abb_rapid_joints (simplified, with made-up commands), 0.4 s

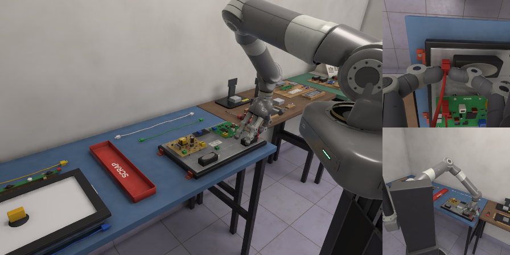R joints 47 74 -49 97 59 62 171, 134 -534 861, 5 4 -100, 77 64 7, 6, tips 0 -17 157, 30 104 171, 0 13 160, -30 106 171. Torso joints 917. Base. Camera 441 544 1447, 0 -89 -46, -100 -1 3
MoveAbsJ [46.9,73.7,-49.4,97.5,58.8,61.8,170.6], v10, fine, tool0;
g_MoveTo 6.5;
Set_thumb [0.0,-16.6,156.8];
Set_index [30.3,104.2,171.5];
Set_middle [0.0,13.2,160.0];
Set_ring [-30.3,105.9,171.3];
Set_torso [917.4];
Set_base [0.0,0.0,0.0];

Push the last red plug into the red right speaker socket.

MoveAbsJ [47.2,74.7,-48.9,96.7,59.5,61.5,170.7], v20, fine, tool0;
g_MoveTo 0.0;
Set_thumb [0.0,2.2,144.8];
Set_index [30.3,94.3,176.3];
Set_middle [0.0,-17.4,137.4];
Set_ring [-30.3,100.3,174.1];
